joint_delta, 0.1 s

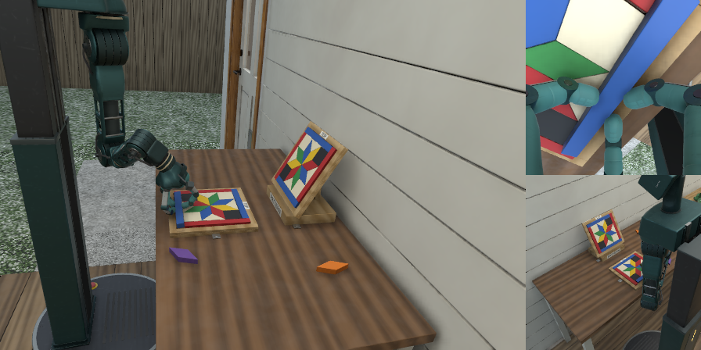R joints 66 -11 133 41 -97 131, 257 -193 843, 10 2 -100, -99 3 -10, 26, tips 0 -24 136, 17 10 135, -17 10 134. Torso joints 662. Base. Camera 170 -1185 1431, 31 85 -42, 95 -30 9

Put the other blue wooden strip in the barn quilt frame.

R529488496535509470498t500500499i500500499m499500499 B500500500
